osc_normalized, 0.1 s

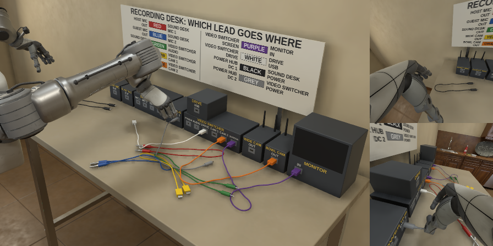R 722 -115 948, 42 -6 -91, -13 -99 0, 7, tips 17 34 122, 18 68 124, 6 47 80, -11 43 71. L 501 439 1093, 27 -33 -91, -77 -64 0, 104, tips 9 10 133, 25 -112 135, 6 -113 135, -11 -113 131. Base. Camera -237 -1087 1609, 65 61 -45, 68 -73 0

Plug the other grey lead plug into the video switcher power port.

[-0.089, -0.122, 0.028, -0.001, -0.006, -0.012, 0.86, 0.000, 0.000, 0.000, 0.000, 0.000, 0.000, 0.000, 0.000, 0.000, 0.000, 0.000, 0.000, -0.001, -0.002, 0.001, 0.000, 0.000, 0.000, -1.00, 0.000, 0.000, 0.000, 0.000, 0.000, 0.000, 0.000, 0.000, 0.000, 0.000, 0.000, 0.000, 0.000, 0.000, 0.000]
